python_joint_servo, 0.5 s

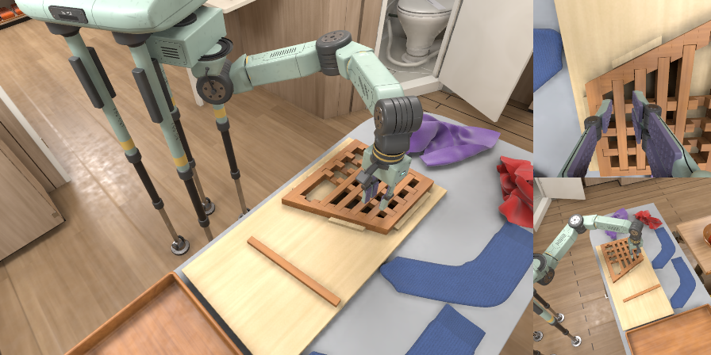R joints -20 104 84 80 77 98 55, 764 -209 78, 0 0 -100, -89 45 0, 28. Torso joints 579. Camera 783 -760 735, -33 59 -74, 91 41 -9
arm.servo_j([-0.353, 1.813, 1.471, 1.400, 1.346, 1.708, 0.961])
arm.gripper.move(0.028)
torso.move(0.579)

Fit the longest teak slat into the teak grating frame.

arm.servo_j([-0.238, 1.812, 1.423, 1.548, 1.334, 1.719, 1.253])
